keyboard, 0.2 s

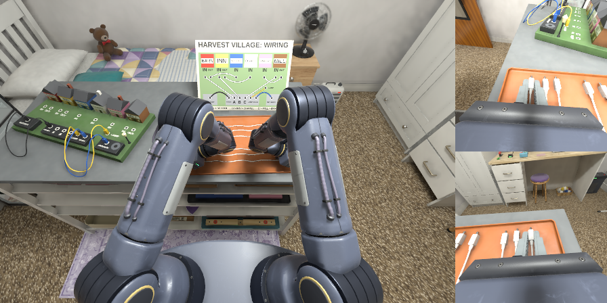R 302 678 457, 86 51 2, 3 0 -100, 11. L -200 678 445, -85 52 -2, -3 0 100, 11. Base. Head 0 54. Camera 697, 0 81 58, 100 0 0

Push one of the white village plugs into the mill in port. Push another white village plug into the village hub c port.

R> r5 x11 L> d1 r4 x11
